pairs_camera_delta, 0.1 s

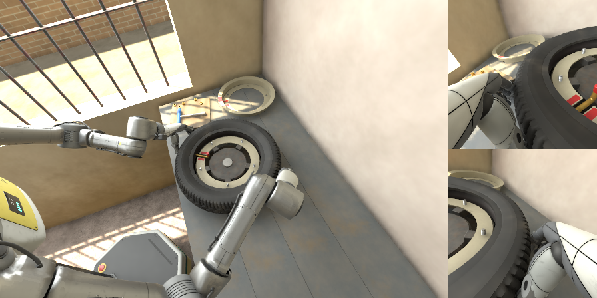R 174 130 779, -16 42 89, 62 -66 42, 100, tips 9 -6 133, 18 116 133, 6 103 135, -11 104 131. L -150 -14 937, 40 67 62, -46 74 -50, 96, tips 9 7 133, 21 -111 134, 6 -100 135, -11 -103 131. Base. Camera 768, -12 -59 -80

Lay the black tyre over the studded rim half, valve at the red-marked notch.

R: position x=-6 y=-2 z=+7 rotation rx=+0.3 ry=-0.1 rz=-0.2 grip=-15 thumb thumb_x=+0 thumb_y=+12 thumb_z=+2 index index_x=+3 index_y=-10 index_z=+3 middle middle_x=+1 middle_y=-1 middle_z=+1 ring ring_x=+0 ring_y=+2 ring_z=+0 | L: position x=+6 y=+3 z=-2 rotation rx=-0.1 ry=-0.4 rz=-1.1 grip=-14 thumb thumb_x=+1 thumb_y=-15 thumb_z=+3 index index_x=+2 index_y=+11 index_z=+3 middle middle_x=+1 middle_y=-1 middle_z=+1 ring ring_x=+0 ring_y=+0 ring_z=+0 | base forward=+0 left=+0 turn_left=+0.0
